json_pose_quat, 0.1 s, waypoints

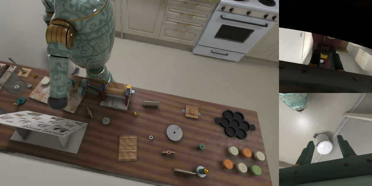R 324 -209 151, 18 12 -98, 76 61 21, 59. L -73 276 66, -98 17 -14, -17 -99 0, 21. Base. Camera -304 801 1014, -6 -49 -87, -100 -2 8
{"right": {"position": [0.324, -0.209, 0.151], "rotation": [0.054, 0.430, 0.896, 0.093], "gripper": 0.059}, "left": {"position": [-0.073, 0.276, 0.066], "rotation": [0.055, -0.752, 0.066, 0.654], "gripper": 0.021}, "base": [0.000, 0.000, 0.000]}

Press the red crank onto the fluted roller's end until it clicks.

{"right": {"position": [0.325, -0.209, 0.150], "rotation": [0.054, 0.427, 0.898, 0.093]}, "left": {"position": [-0.074, 0.276, 0.066], "rotation": [0.054, -0.750, 0.069, 0.656], "gripper": 0.000}}
